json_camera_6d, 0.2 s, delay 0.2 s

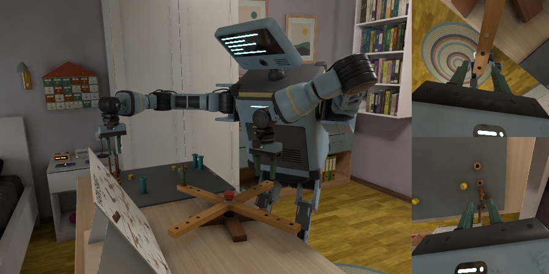R -402 64 1351, 3 97 24, -90 14 -42, 30. L 215 135 1111, 4 97 22, -71 -13 69, 52. Base. Camera 482, -3 -98 -22
{"right": {"position": [-0.402, 0.064, 1.351], "rotation": [0.445, 0.200, -0.873, -0.895, 0.135, -0.425], "gripper": 0.030}, "left": {"position": [0.215, 0.135, 1.111], "rotation": [-0.703, 0.181, -0.688, -0.710, -0.130, 0.692], "gripper": 0.052}, "base": [0.000, 0.000, 0.000]}

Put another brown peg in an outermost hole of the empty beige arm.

{"right": {"position": [-0.402, 0.102, 1.360], "rotation": [0.444, 0.200, -0.873, -0.895, 0.135, -0.425], "gripper": 0.030}, "left": {"position": [0.216, 0.169, 1.120], "rotation": [-0.697, 0.172, -0.696, -0.716, -0.121, 0.687], "gripper": 0.052}, "base": [0.000, 0.000, 0.000]}
